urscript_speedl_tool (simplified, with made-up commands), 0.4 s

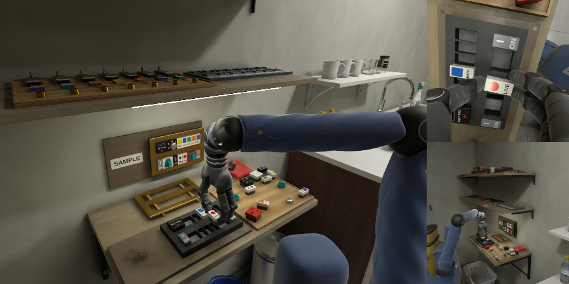R 16 516 670, -1 100 0, 68 1 -73, 37, tips 0 -31 177, 15 27 178, -15 32 178. Base. Camera 602, 1 38 93, 100 -2 0

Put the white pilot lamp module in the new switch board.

speedl(in_tool([0.003, 0.001, 0.024, -0.01, 0.01, -0.15]), a=5)
rq_move(200)
set_thumb([0.000, 0.004, -0.003])
set_index([0.000, -0.006, 0.000])
set_middle([0.000, -0.006, -0.001])
set_base([0.000, 0.000, 0.000])
